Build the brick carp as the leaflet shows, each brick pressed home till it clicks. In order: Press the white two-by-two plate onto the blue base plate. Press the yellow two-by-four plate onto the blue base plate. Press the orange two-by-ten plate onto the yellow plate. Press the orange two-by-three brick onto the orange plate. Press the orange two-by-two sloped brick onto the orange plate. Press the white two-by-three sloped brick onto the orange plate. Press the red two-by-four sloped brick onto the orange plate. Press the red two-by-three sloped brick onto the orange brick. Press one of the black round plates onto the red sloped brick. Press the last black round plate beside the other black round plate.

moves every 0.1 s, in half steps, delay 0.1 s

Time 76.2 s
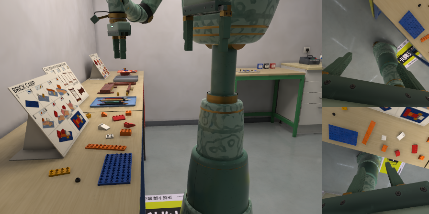C515 R458519490501600500446500584049e478471561 L523509400500600500446501584110e594461389

B529508511
R502498501 B528508510
B527507510
B525506509
B523506509
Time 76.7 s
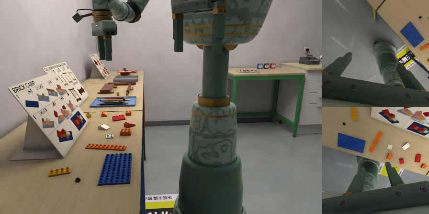C515 R448519474501600500443500582049e465471546 L516509387500600500443501582110e588461378

B520505508
B518505506
B515504505
B512503505
B509502503
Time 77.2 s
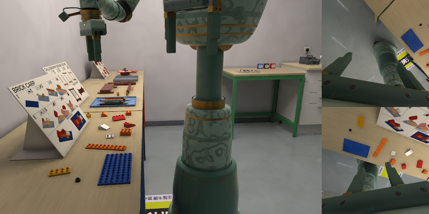C515 R441519463501600500441500581049e455471534 L512509378500600500441501581110e583461370

B506502502
hold
hold
hold
hold
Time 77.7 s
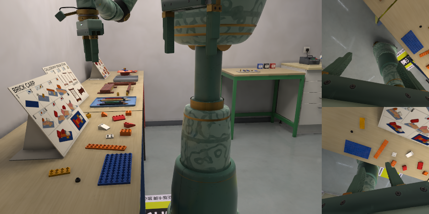C515 R440519462500600500441500580049e454471532 L511509376500600500441501580110e582461369

hold
hold
hold
hold
R502500501 L502500501
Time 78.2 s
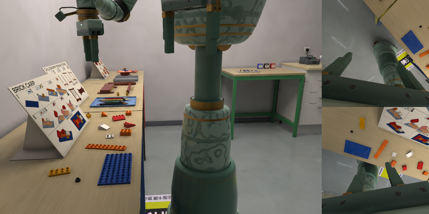C515 R440519462501600500441500580049e454471532 L511509376500600500441501580110e583461369

R500506500e493500503 L500506500e500498493
R500514500e486504503 L500514500e500496483
R500522500e485512504 L500522500e498504482
R500528500e486520503 L500530500e499514484
R500538500e488526504 L500536500e499520487
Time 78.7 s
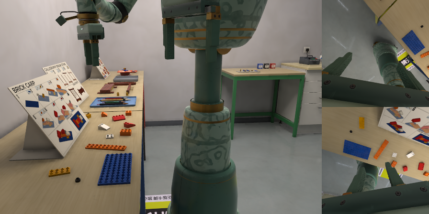C515 R440524462500600500441500580049e451474533 L511514377500600500441501580110e582463366

R502546501e491530503 L502544501e501526488
R500548500e492532502 L502548501e498530492
R500546500e492534502 L500548500e500532493
R500540500e492534502 L500540500e498532492
R501540503e493536503 L500540500e500532493
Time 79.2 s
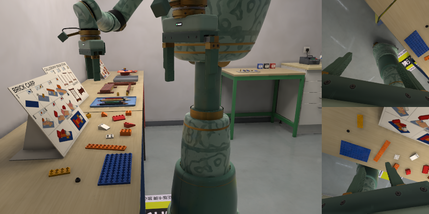C515 R440537462500600500440500580049e449483534 L511527377500600499441501580110e582471364

R502542501e494536501 L502542501e499534494
R500538500e493534500 L502538501e499534494
R500540500e493536500 L500538500e499534494
R500542500e494536501 L500542500e499536494
R500538500e494536501 L500540500e499534494
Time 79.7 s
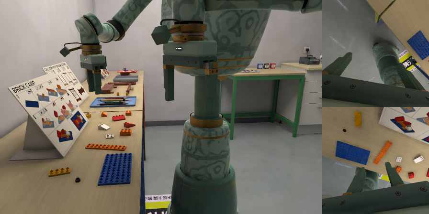C515 R440547462501600500440500580049e447491534 L511537377500600500441501580110e582478362

R502542501e494536501 L500542500e499536494
R502540501e494536501 L500540500e499536494
R499538502e494536501 L502538501e499536494
R500540500e494536501 L502538501e499536494
R500540500e493536500 L500540500e498536496
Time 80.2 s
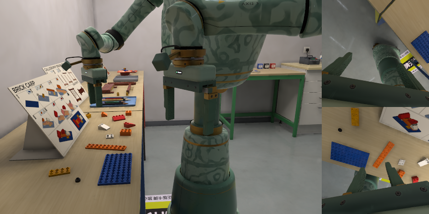C515 R440560462500600500440500580049e446503534 L511550377500600500441501580110e581490361

R500540500e493536500 L500540500e498536496
R502542501e494538501 L500542500e498536496
R502538501e494538501 L502540501e498536496
R500538500e493536500 L502538501e499536494
R500542500e493536500 L500540500e498536496
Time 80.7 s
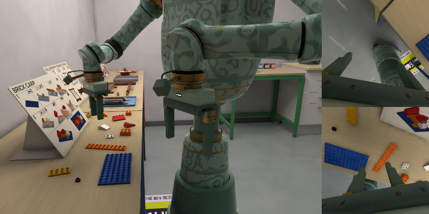C515 R440570462500600500440500580049e444511534 L511560377500600500441501580110e581498360

R500542500e493536500 L500542500e496536495
R500540500e493536500 L500542500e497536493
R500538500e493536500 L500538500e497536493
R502540501e493536500 L500538500e497536493
R502540501e490536500 L502540501e497536493
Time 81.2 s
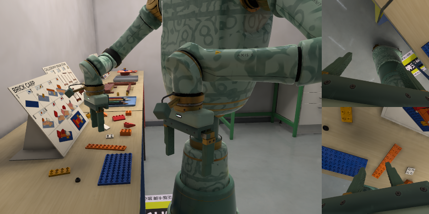C515 R440581462500600500441500580049e442521534 L511571376500600500441501580110e581508358

R500538500e488536499 L502540501e497536493
R500532500e488532499 L500532500e497534491
R500526500e487526501 L500524500e497528491
R500518500e488516499 L500518500e497516493
R500508500e493504500 L502510501e498506496
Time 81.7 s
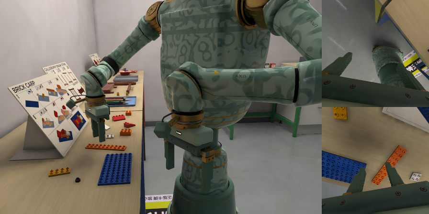C515 R440590462500600500440500580049e439530534 L511580376500600499441501580110e580517356

Re497498501 Le498500499
hold
hold
hold
R501502513500490500500
R501502530500478500500
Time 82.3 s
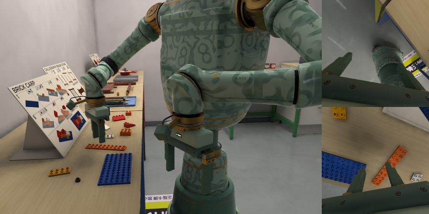C515 R440591462500600500440500580049e438530534 L511581376500600500441501580110e580518356

R500502549500462500500
R502504564500448500500
R502504574500438500500
R502504582501434498500
R501504583503432499500
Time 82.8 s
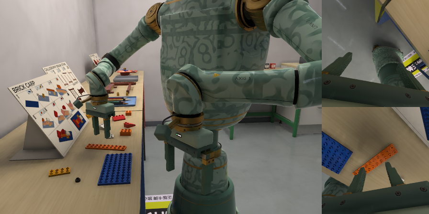C515 R440591476500600500414500551049e439526548 L511581377500600500441500580110e580518356

R500504580502432501500
R502504572500440500500
R502504564501448498500
R501508552501458498500
R500514539500468500500
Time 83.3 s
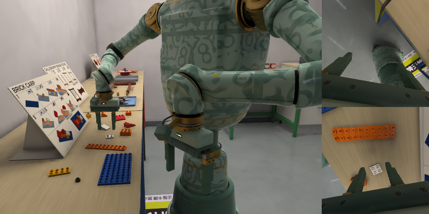C515 R440593498500600501400500490049e442513567 L511581377500600500441500580110e580518356

R501516520500484500500
R500516507
R500510500500500500500
hold
hold
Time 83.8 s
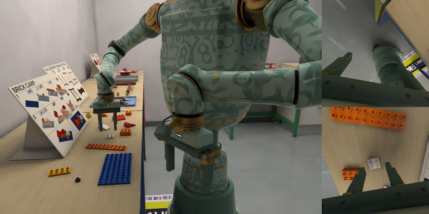C515 R440596502500600501402500480049e443512568 L511581377500600500441501580110e580518356

R502510501
R504524501
R506530502500498500500
R504528501
R502522501
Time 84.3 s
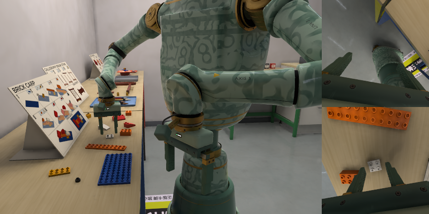C515 R441601502500600501402500479049e444516567 L511581377500600500441501580110e580518356

R502514501
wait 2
R500500500500500500460
R500500500500500500460
R500498500500500500460
hold
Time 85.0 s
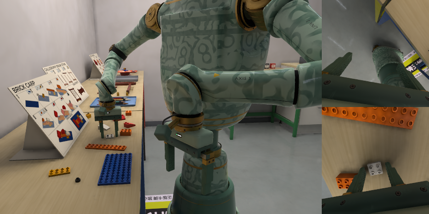C515 R441604502500600501402500479049e444517567 L511581377500600500441501580110e580518356

R500500500500500500460
R500500500500500500490
R502500501500500500490
R502500501500500500490
hold
R500500500
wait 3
R500482500
R502462494
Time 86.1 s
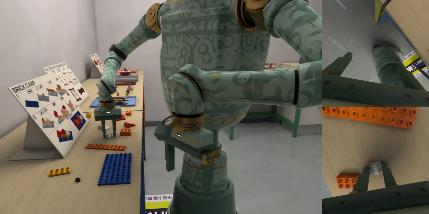C515 R441604502500600501402500479031e444516567 L511581377500600500441501580110e580518356

R508452471500502500500
R516454441
R521470410500504500500
R523490392500506500500
R526500389500506500500
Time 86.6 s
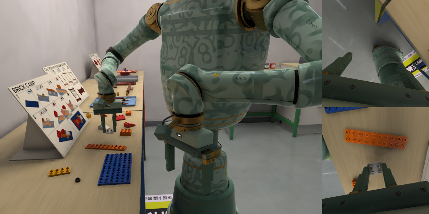C515 R445594484500600500402500482031e441523555 L511581377500600500441501580110e580518356

R527500387500504500500
R527498387500504500500
R527498387499506502500
R527500387499506502500
R527500387499504502500
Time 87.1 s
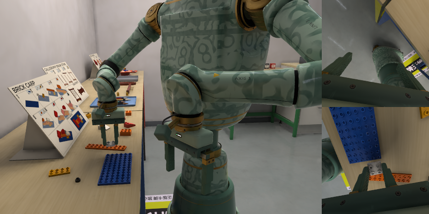C515 R453594453500600501401500487031e440534524 L511581376500600500441501580110e580518356

R527498387498504499500
R526498389498506499500
R524498398497506501500
R522500411
R518508432497502501500
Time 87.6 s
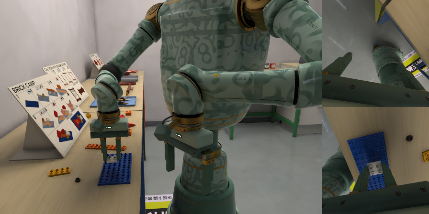C515 R460594424500600501400500491031e447535495 L511581376500600500441501580110e580518356

R511518452499502502500
R504522476
R500520493
R499512502498502499500
hold
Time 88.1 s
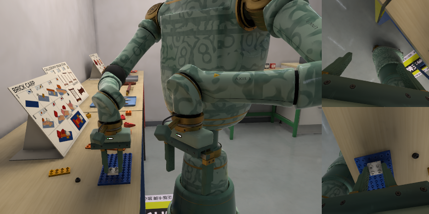C515 R461598417500600501400500492031e452535489 L511581376500600500441501580110e580518356

hold
hold
R503506502500498500500
R507512505500496500500
R505512503
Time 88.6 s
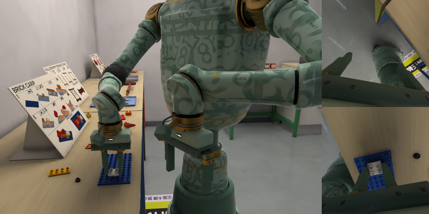C515 R462599418500600501400500491031e452536489 L511581376500600500441500580110e580518356

R501510503
R500510500
R500508500
R502506501
hold
R502504501
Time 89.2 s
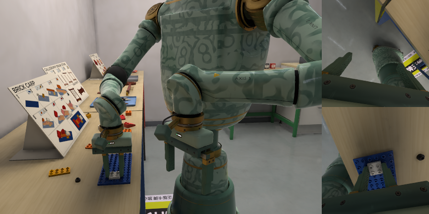C515 R462601418500600501400500491031e453537489 L512581377500600500441501580110e580518356

R502500501500500500510
hold
hold
hold
R499496502
R500484500
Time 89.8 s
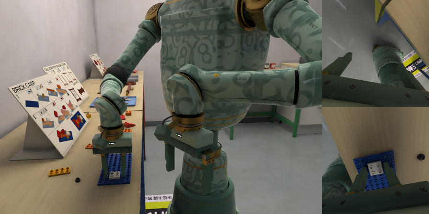C515 R462602418500600501400500491041e453537489 L511581377500600500441500580110e580518356

R500472500500500500473
hold
R500498500
R502508501
R502510501
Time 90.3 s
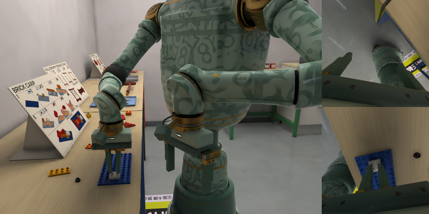C515 R462598418500600501400500491014e452536489 L511581376500600500441501580110e580518356

R500512500
R500512500
R499516502
R499514502
R499514502
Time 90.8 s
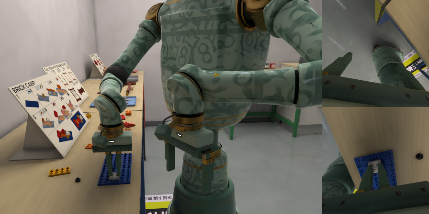C515 R462600418500600500400500491014e453536489 L512581377500600500441501580110e580518356

L498500499
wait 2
R499496502
R493478503500498500540
R469460506500494500540
R439458514500492500540
R413474520500488500527
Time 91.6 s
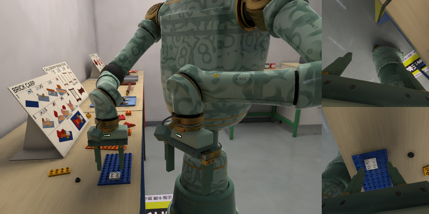C515 R455594419500600500401500487054e448534491 L511581376500600500441500580110e580518356

R395490522500486500500
R389498523500486500500
R391498524500484500500
R399498523500486500500
R414500519500488500500
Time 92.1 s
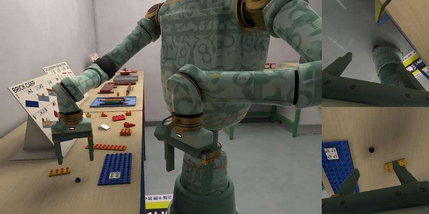C515 R429593425500600501403501475081e441529495 L511581376500600500441500580110e580518356

R429504514499490502500
R450508509499494502500
R473514508
R493516503
R500510500
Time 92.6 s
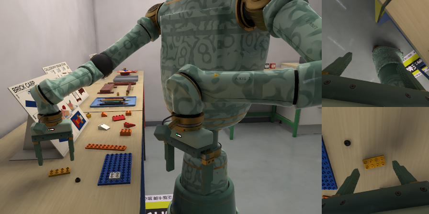C515 R415595428501600501405501469081e439525494 L511581376500600500441501580110e580518356

hold
hold
R503512502500498500500
R505524503
R506530502
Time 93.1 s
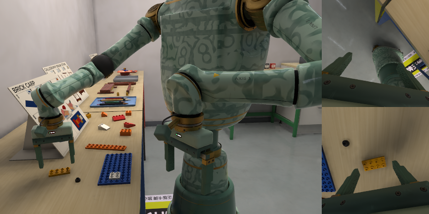C515 R415598428501600501405501468081e440526494 L511581376500600500441501580110e580518356

R504530501499498502500
R503524499
R501514503
R501506503
hold
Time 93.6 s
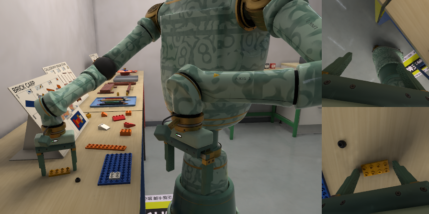C515 R416604428500600500406500467081e442528493 L511581376500600500441500580110e580518356

hold
R501498498500500500460
R500498500500500500460
R500498500500500500460
R500500500500500500490
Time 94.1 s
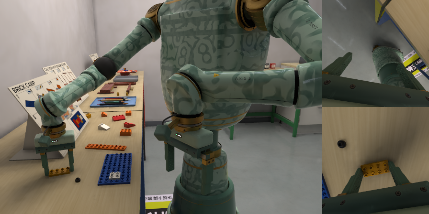C515 R416604428500600500406500467063e442528492 L511581376500600500441501580110e580518356

R500500500500500500490
R500500500500500500490
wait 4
R502482501
R506464502
R529454510500506500500
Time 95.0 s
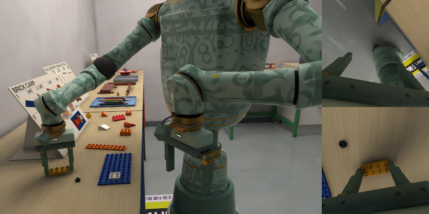C515 R416602428500600500406500467063e442528493 L511581376500600500441500580110e580518356

R558458518501510498500
R586474527501512498500
R602492532503516499500
R610502534503518499500
R608502533502516497500
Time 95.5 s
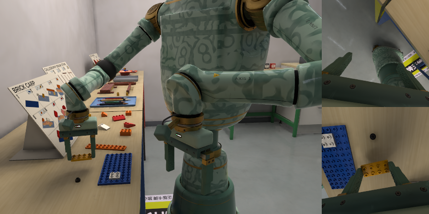C515 R439594435499600500402499480063e441533507 L511581376500600500441500580110e580518356

R599502532502516497500
R587504526501514498500
R565512518501510498500
R546518515501506498500
R526520508500504500500
